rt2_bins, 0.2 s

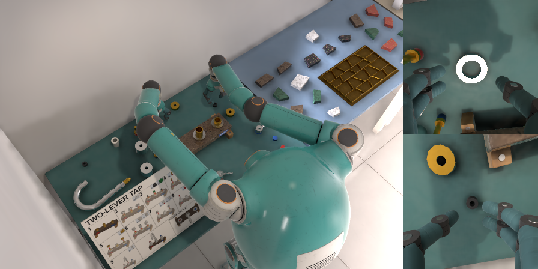R 607 -52 61, 1 -1 -100, 0 100 -1, 31, tips 0 -25 145, 12 23 147, -12 23 147. L 603 241 57, 0 0 -100, 0 -100 0, 66, tips 0 42 145, 12 -41 147, -12 -41 147. Base. Camera -359 510 1545, 47 -24 -85, -44 -90 1

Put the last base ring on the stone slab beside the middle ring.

0 128 128 128 128 128 128 191 128 128 128 128 128 128 128 128 128 127 126 113 128 128 128 142 128 126 128 128 130 128 128 130 128 128 128 128
